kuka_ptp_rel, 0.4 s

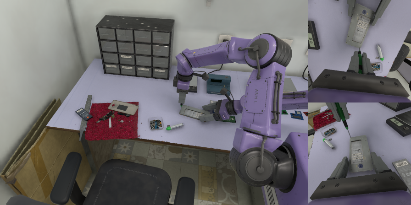R joints 101 -24 50 60 6 -8 119, 487 331 20, 18 81 -56, 98 -22 0, 68. L joints 139 -7 -39 97 53 -67 55, 485 442 96, 0 0 -100, -100 7 0, 13. Torso joints 597. Camera -282 448 756, 73 12 -67, 16 -99 0

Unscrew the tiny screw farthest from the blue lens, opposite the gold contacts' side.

R: PTP_REL {A1 -0.10, A2 -0.03, A3 -0.02, A4 -0.06, A5 -0.03, A6 0.02, A7 -0.04}
R: GRIP(59.2)
L: PTP_REL {A1 -3.92, A2 -4.00, A3 -4.97, A4 0.00, A5 8.48, A6 -3.87, A7 47.72}
L: GRIP(0.1)
